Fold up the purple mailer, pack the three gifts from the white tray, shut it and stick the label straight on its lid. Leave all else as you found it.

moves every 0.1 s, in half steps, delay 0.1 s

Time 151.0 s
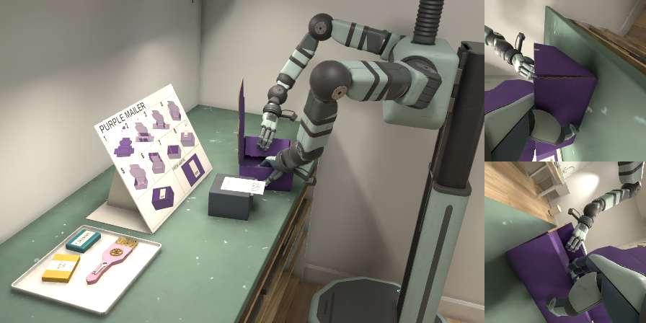C524 R530666645475595481499480402042t513514604i517569605m503567605r490565602e572569687 L526670591443582499507504400005t514469604i517452603m504451605r489449602e555572528

R499518498511500493500t501506500i500496500m500496500r500496500
R499514498t501507500i500495500m500496500
R499512498504498499500t501509499i500495500m500496500r500497500
Rt501510498i500495499m500496499r500497500
R501504496500500500500t501510498i500495499m500496499r500497500
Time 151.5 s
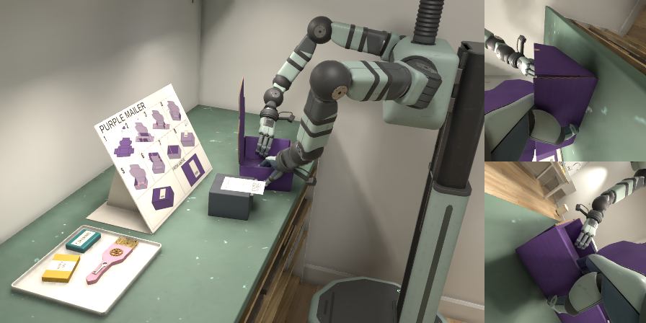C524 R530670646480597487499487401032t512518604i517563605m503562605r490560602e571569685 L526670591443582499507504400005t514469604i517452603m504451605r489449602e555572528

R501502496t501506499i501498500m500498500
Rt501504500i501500501
Rt501502500i500502500
Rt502511498i500497499m500497499
R500502500t502518496i500493499m500496499
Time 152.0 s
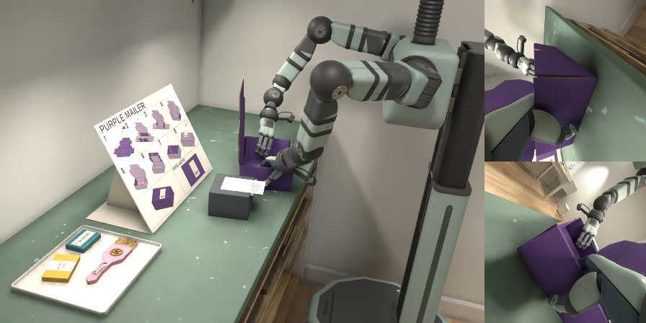C524 R530670646480597487499487401031t512518604i517562605m503560605r490559602e571569685 L526670591443582499507504400005t514469604i517452603m504451605r489449602e555572528

R501502502t502519495i500491499m500495499
R500500500t502518495i500491498m500494499r500498500
R500500500t503518495i499490498m500493499r500497500
R501500502t503519495
R501500502t503520494i500490498m501493498r500496499
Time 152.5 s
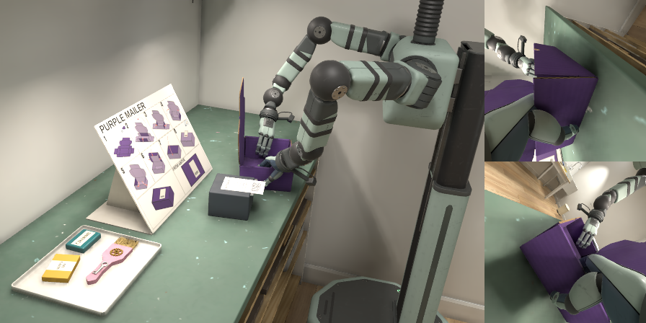C524 R530670647480597487499487401022t513524603i517558605m503558605r490557602e572570686 L526670591443582499507504400005t514469604i517452603m504451605r489449602e555572528

R501502504t503521493i500488497m501491497
R500502506t503522492i500486496m501490497
R500502508t503523492
Rt503523491i499485495m500489496
hold
